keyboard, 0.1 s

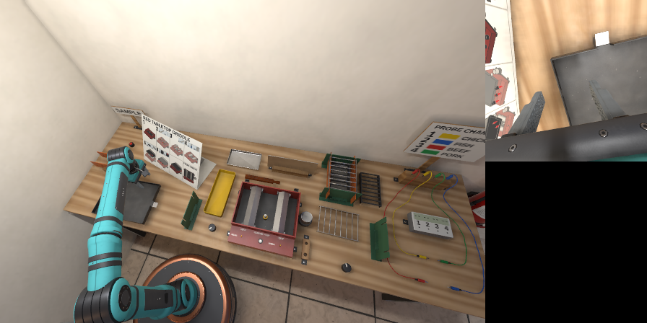R -583 982 500, 1 100 -1, -21 0 -98, 67. Base. Camera 1957, -6 86 52, 100 7 0

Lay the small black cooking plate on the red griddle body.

-
